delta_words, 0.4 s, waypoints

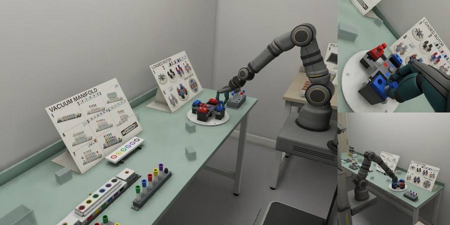R 281 628 1413, -2 100 5, -85 -5 52, 5, tips 13 30 104, 20 47 105, 5 48 105. Base. Camera 1523, -1 43 90, 100 1 0

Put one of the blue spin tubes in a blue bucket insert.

R down 3 tipaway 0 close 5t500505498i499498499m501498499 B500500500
